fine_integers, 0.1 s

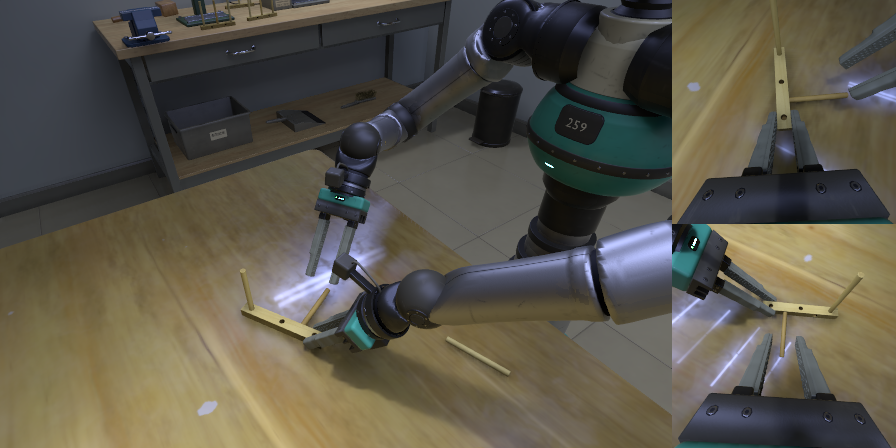R 460 -139 60, 58 34 -74, 50 -86 -1, 34. L 519 -66 16, 35 -61 -71, -87 -50 0, 19. Camera 695 302 551, -41 -68 -61, -84 54 -3
45994,-13922,5953,-26728,-7168,-10216,3372,51936,-6562,1640,22514,-13002,9228,1937

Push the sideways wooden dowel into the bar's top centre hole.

46108,-13868,5747,-26729,-7166,-10209,3372,51940,-6568,1573,22526,-13009,9209,22
